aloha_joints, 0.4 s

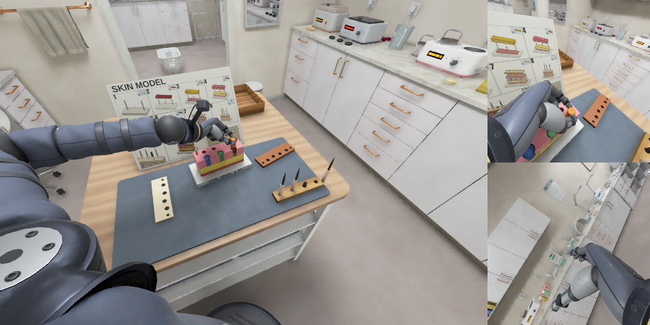R joints 62 102 -16 142 -137 101 -16, 374 -474 523, 98 -20 0, -20 -97 -11, 96, tips 15 -12 123, 21 106 124, 4 106 125, -13 107 122, -28 104 102. L joints 69 79 -81 119 41 -35 109, 557 278 147, 34 -63 -69, -88 -48 0, 6, tips 15 -32 124, 15 -61 125, 7 -45 62, -10 -43 56, -22 -42 51. Torso joints 696. Base. Head 25 47. Camera 122 34 558, 62 29 -73, 42 -91 0
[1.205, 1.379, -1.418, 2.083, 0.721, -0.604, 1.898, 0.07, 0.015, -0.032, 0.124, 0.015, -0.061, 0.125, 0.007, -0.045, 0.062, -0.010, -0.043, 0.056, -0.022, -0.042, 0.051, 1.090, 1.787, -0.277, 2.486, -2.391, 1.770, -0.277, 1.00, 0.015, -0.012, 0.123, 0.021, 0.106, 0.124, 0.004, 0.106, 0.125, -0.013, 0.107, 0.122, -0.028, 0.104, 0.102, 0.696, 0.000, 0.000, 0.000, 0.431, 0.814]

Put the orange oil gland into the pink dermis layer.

[1.200, 1.371, -1.420, 2.078, 0.712, -0.607, 1.900, 0.00, 0.016, -0.042, 0.121, 0.017, -0.051, 0.122, 0.007, -0.045, 0.063, -0.010, -0.043, 0.056, -0.021, -0.042, 0.051, 1.090, 1.787, -0.277, 2.486, -2.392, 1.769, -0.277, 1.00, 0.015, -0.012, 0.123, 0.021, 0.106, 0.124, 0.004, 0.106, 0.125, -0.013, 0.107, 0.122, -0.028, 0.104, 0.102, 0.696, 0.000, 0.000, 0.000, 0.428, 0.814]
